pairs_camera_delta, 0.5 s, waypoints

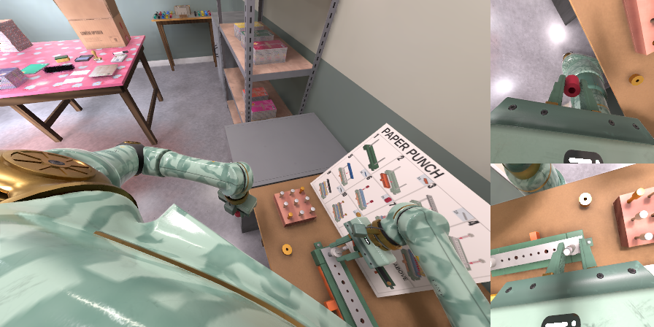R 275 261 485, -44 63 63, -23 -76 60, 26. L -23 164 564, 1 62 79, 85 41 -34, 27. Base. Camera 654, 0 -62 -78

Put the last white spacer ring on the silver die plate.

R: position x=-2 y=+26 z=+33 rotation rx=-0.3 ry=-0.3 rz=-0.4 grip=-7 | L: position x=+0 y=+0 z=-1 grip=-8 | base forward=+0 left=+0 turn_left=+0.0
